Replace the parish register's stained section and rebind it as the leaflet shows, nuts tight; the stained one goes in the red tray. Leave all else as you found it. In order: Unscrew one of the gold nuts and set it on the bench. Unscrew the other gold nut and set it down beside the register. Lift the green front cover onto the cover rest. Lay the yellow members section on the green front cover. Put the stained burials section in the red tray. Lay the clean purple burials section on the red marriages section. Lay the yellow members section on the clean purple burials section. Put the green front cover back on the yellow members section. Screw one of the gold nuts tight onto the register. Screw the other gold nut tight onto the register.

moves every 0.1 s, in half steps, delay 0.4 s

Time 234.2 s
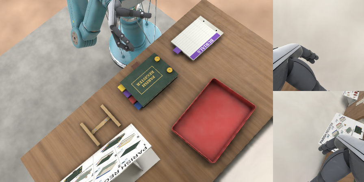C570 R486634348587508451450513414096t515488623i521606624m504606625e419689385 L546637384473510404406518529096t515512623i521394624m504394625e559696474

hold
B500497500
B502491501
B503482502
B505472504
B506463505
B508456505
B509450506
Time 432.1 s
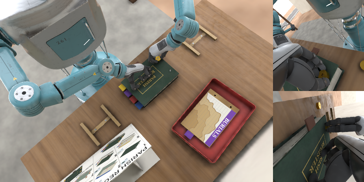C570 R485713335538582456575500566030t515516607i516578607m506544574e393650300 L502709364499600499596501528017t518471624i525438626m505441624e520658437

Lt498508500i499485499m501487501
Lm501495500
Li499500500
Li500504501m500501500
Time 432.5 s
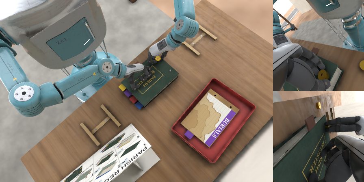C570 R485713335538582456575500566030t515516607i516578607m506544574e393651300 L502709364499600500596501528029t517476624i525432625m505433625e520658437

hold
Rt501498501 Lt500499500
L502494499
L502482499i500501500
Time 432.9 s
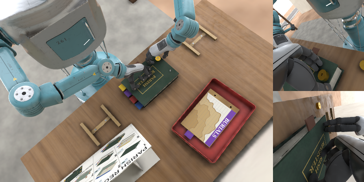C570 R485713335538582457575500566030t515516607i516578608m506544574e393651300 L502709364499600500596501528044t515482624i524422625m506425625e520658437

Ri500499500 L502472499
Rt500499501 L502472499502500499500
L502480499
Le501488502
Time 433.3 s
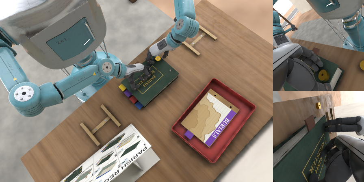C570 R485713335538582457575500566030t515516607i516578608m506544574e393651300 L502708364500600500596501528042t515482624i524424625m506425625e520658437

hold
L502500499
hold
R498514496i501500500 L500500506500496500500
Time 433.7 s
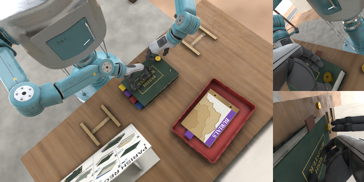C570 R485713335538582457575500566030t514516607i516578607m506544574e393651300 L502703364500600500596500528042t515482624i524425625m506425625e520656437

L501502519500490500500
L501504534500482500500
Ri500500501 L502504551500474500500
L502502562500468500500
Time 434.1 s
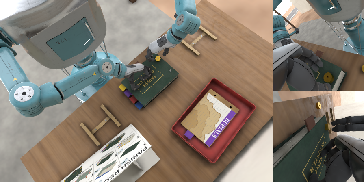C570 R485713335538582457575500566030t514516607i516578607m506544574e393651300 L502703364500600500596500528042t515482624i524425625m506425625e520655437

L502502566500466500500
L502514562500468500500
L502532556501474502500
L503544538501482502500
